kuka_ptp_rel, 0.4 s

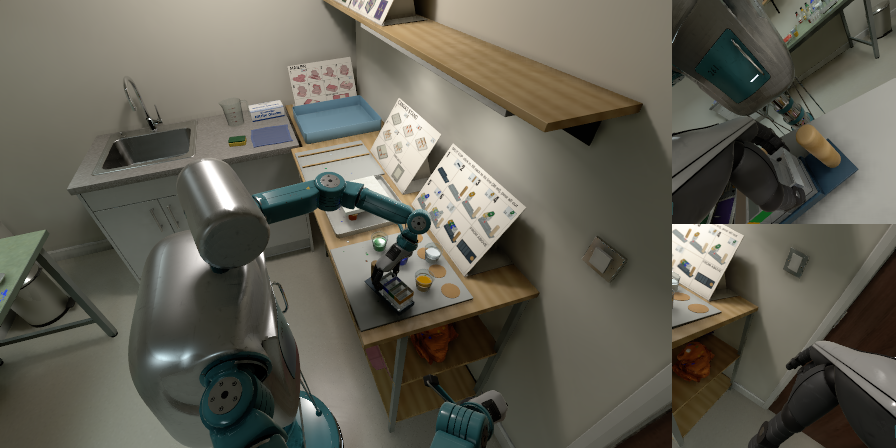R joints 105 73 -110 114 69 -42 55, 495 -293 1027, 0 28 -96, 100 2 0, 71, tips 15 -12 123, 16 105 124, 6 43 74. L joints 91 19 -101 60 125 -97 -120, 468 136 976, 0 1 -100, 93 36 0, 50, tips 13 -15 124, 21 -79 125, 4 -80 125. Torso joints 355. Base. Camera 183 -503 1832, 16 73 -66, 96 -26 -6

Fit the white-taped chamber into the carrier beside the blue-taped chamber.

R: GRIP(70.7)
L: PTP_REL {A1 -1.11, A2 -0.44, A3 -0.03, A4 -1.02, A5 -0.71, A6 0.45, A7 -0.80}
L: GRIP(35.0)
